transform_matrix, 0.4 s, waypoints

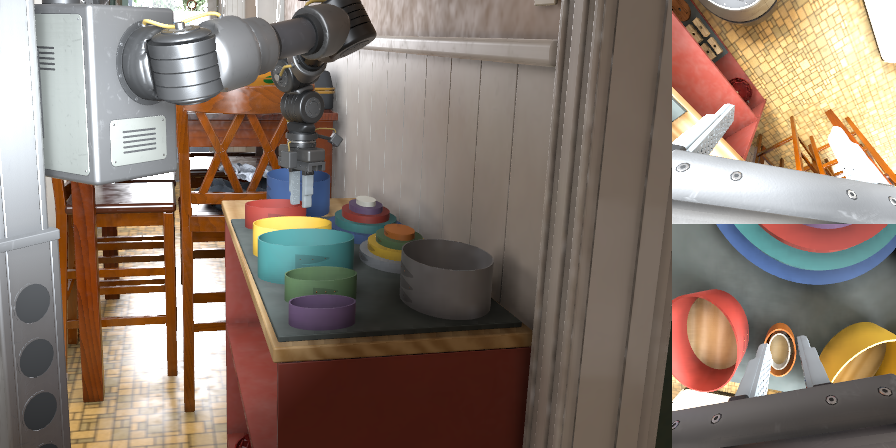R 565 -121 91, 0 0 -100, -28 -96 0, 32. L 438 371 249, 0 0 -100, 0 100 0, 110. Base. Camera -827 -1120 451, 82 53 -23, 55 -84 2
right matrix: 0.959 -0.284 -0.003 0.565 -0.284 -0.959 -0.001 -0.121 -0.003 0.002 -1.000 0.091; gripper: 0.032
left matrix: -1.000 -0.001 0.001 0.438 -0.001 1.000 -0.001 0.371 -0.001 -0.001 -1.000 0.249; gripper: 0.110
base: 0.000 0.000 0.000

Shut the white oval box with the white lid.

right matrix: 0.973 0.231 0.000 0.623 0.231 -0.973 0.005 -0.169 0.002 -0.005 -1.000 0.115; gripper: 0.053
left matrix: -1.000 -0.001 0.001 0.439 -0.001 1.000 0.000 0.371 -0.001 0.000 -1.000 0.249
